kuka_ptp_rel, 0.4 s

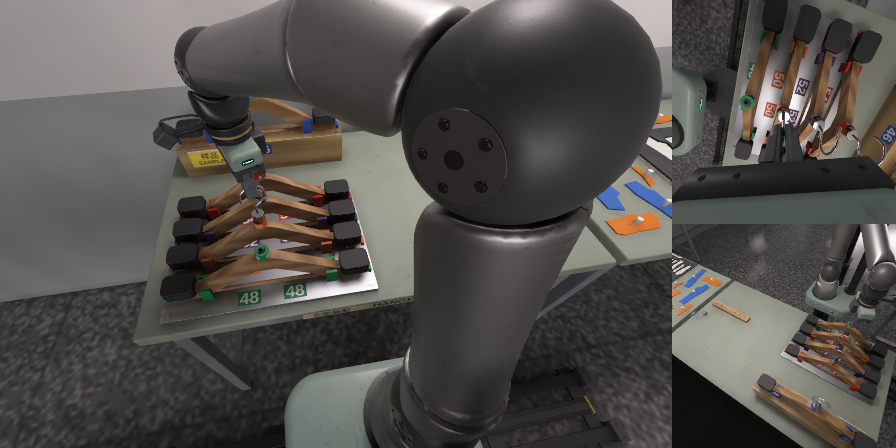R joints -17 8 16 103 -2 70 -79, 414 231 234, 1 1 -100, 92 38 1, 4. Torso joints 422. Base. Camera 7 138 627, 61 -10 -79, -16 -99 0

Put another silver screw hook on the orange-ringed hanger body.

PTP_REL {A1 -1.28, A2 0.24, A3 -1.51, A4 -0.11, A5 0.36, A6 0.16, A7 19.87}
GRIP(0.0)
